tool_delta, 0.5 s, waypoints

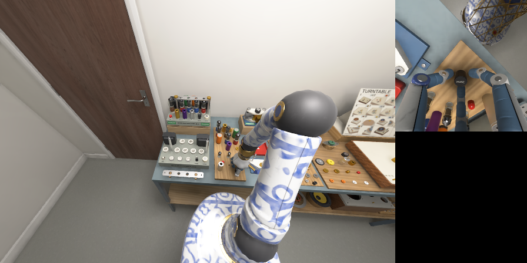R 229 712 347, 0 100 0, -99 0 -14, 34, tips 0 -25 146, 22 13 147, -22 13 146. Base. Head 3 48. Camera 1613, 0 74 67, 100 0 0

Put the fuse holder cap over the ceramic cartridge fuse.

R500500500500500500489t500507500i494496500m505497500 B500500500
